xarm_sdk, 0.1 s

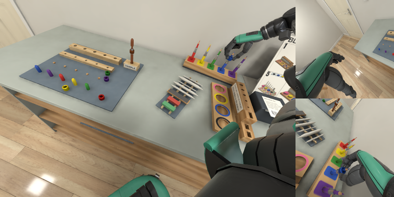R 392 -741 933, 3 -9 -100, 88 48 -1, 15, tips 16 31 124, 24 61 125, 7 61 125, -10 43 56, -22 42 51. L 485 287 1289, 0 0 -100, -95 -30 0, 96, tips 15 12 123, 21 -106 124, 4 -106 125, -13 -107 122, -28 -104 102. Base. Head -32 39. Camera 168 -46 1204, 50 -42 -76, -52 -84 12
right.set_servo_cartesian([392.0, -741.4, 932.8, -179.2, 5.7, 118.7])
right.set_gripper_position(134)
right.move_thumb(15.7, 31.1, 124.1)
right.move_index(23.8, 61.5, 125.1)
right.move_middle(6.8, 60.9, 124.8)
right.move_ring(-10.3, 42.9, 55.9)
right.move_little(-22.1, 42.3, 50.7)
left.set_servo_cartesian([484.6, 287.4, 1289.3, -179.9, 0.0, -72.6])
left.set_gripper_position(850)
left.move_thumb(15.1, 12.0, 123.1)
left.move_index(21.1, -105.7, 124.2)
left.move_middle(4.0, -106.2, 125.3)
left.move_ring(-12.5, -106.9, 121.5)
left.move_little(-28.1, -104.4, 102.2)
base.move(0.0, 0.0, 0.0)
head.move(-32.4, 39.1)

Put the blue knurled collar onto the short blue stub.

right.set_servo_cartesian([391.9, -741.6, 929.6, -179.2, 5.6, 118.6])
right.set_gripper_position(3)
right.move_thumb(17.3, 41.1, 121.2)
right.move_index(22.7, 56.2, 123.5)
right.move_middle(6.0, 56.7, 123.5)
right.move_ring(-10.7, 42.4, 55.7)
right.move_little(-21.5, 41.5, 51.4)
left.set_servo_cartesian([484.9, 287.7, 1289.1, -179.9, 0.0, -72.6])
base.move(-0.1, 0.0, 0.0)
head.move(-32.4, 39.0)
